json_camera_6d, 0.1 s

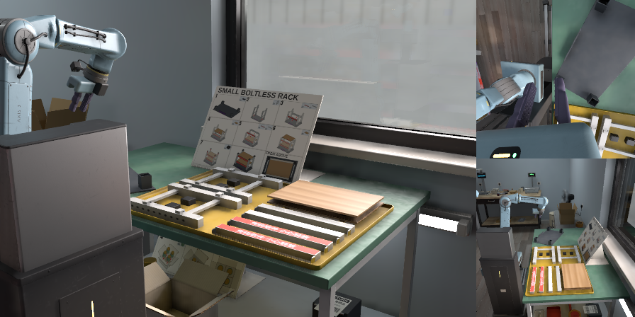R -445 -147 1489, -45 85 26, 39 -7 92, 32. Base. Camera 492, 0 -97 -26
{"arm": {"position": [-0.445, -0.147, 1.489], "rotation": [-0.802, -0.516, 0.301, 0.391, -0.073, 0.918], "gripper": 0.032}, "base": [0.000, 0.000, 0.000]}

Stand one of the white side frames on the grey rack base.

{"arm": {"position": [-0.417, -0.138, 1.500], "rotation": [-0.875, -0.454, 0.167, 0.249, -0.127, 0.960], "gripper": 0.032}, "base": [0.000, 0.000, 0.000]}
